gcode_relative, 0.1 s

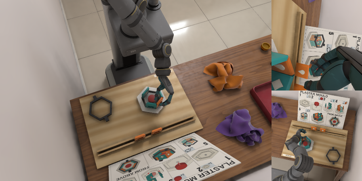R 493 -27 118, 36 -61 -71, 88 47 4, 22, tips 13 22 105, 18 56 105, 4 56 105. Base. Camera 729 -212 870, -39 12 -91, 32 95 -1

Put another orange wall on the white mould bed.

G91 G1 X17.7 Y-9.2 Z1.4 A-1.1 B-0.1 C-4.2 S22.1
